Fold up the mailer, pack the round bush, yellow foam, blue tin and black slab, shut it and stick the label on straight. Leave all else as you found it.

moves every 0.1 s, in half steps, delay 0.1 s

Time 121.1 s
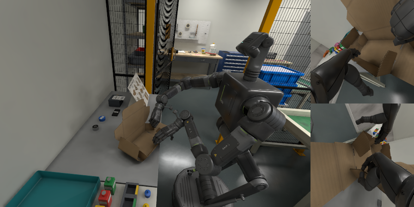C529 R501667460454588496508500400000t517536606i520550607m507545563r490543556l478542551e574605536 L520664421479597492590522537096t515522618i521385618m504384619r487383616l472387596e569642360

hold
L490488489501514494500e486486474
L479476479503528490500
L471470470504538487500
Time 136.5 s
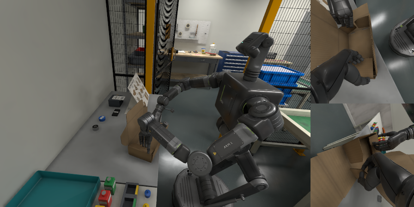C529 R500666455453589502496500400000t518536606i519550608m507545563r490543556l478542551e572606533 L496659399502593463504463407060t515491625i521415626m504416625r487413622l472412609e550621347

L492506489524532499500m500499500
L494508489528526498500
L494510489532518497500r500501500
L496512488536510495500
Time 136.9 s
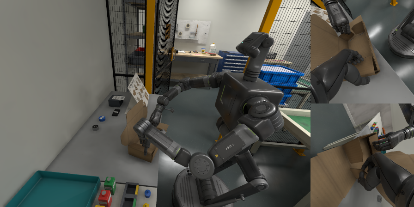C529 R500666455453589502496500400000t518536606i519550608m507545563r490543556l478542551e572606533 L494660397497598480485479403061t515491625i521415625m504415625r488414622l472412609e551621344

L496512488536506495500
L499508492526504496500
hold
hold
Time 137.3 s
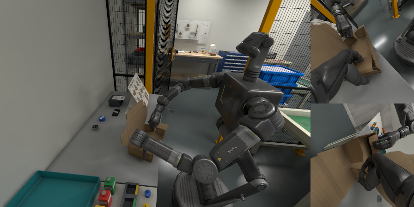C529 R500666455453588502496500400000t518536606i519550608m507545563r490543556l478542551e572606533 L493662396499600501480500402061t515491625i521415625m504414625r488415622l472412609e554624342

hold
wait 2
L504500499
hold
L504500499498500498500m500501501
